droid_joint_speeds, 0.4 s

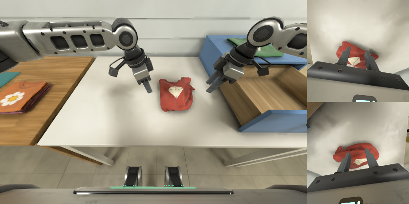R joints 98 62 -96 107 100 -77 -29, 440 -240 909, 9 23 -97, -96 29 -1, 43. L joints 95 28 -94 101 94 -72 -2, 444 25 903, 8 -25 -96, 96 27 2, 44. Torso joints 339. Base. Head 0 52. Camera 115 0 1206, 62 0 -78, 0 -100 0

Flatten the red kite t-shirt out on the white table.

[-0.04, -0.38, -0.05, -0.56, 0.07, 0.04, -0.41, 0.61, -0.12, -0.29, 0.01, -0.62, 0.04, 0.08, -0.54, 0.60, -0.004, 0.000, 0.000, 0.000, 0.00, 0.00]
